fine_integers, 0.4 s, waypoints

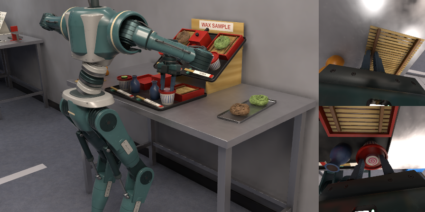R 284 -183 81, -20 -5 -98, 23 -97 0, 45. L 301 489 16, 0 0 -100, -100 -2 0, 10. Base. Camera -889 -1487 606, 61 72 -33, 75 -66 -3
28395,-18306,8115,30821,3662,-3212,4527,30063,48897,1603,-22389,22035,89,1019,0,0,0

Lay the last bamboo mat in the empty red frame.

28416,-18324,8530,30812,3642,-3220,4533,30060,48896,2004,-22406,22053,130,44,-12,22,-3
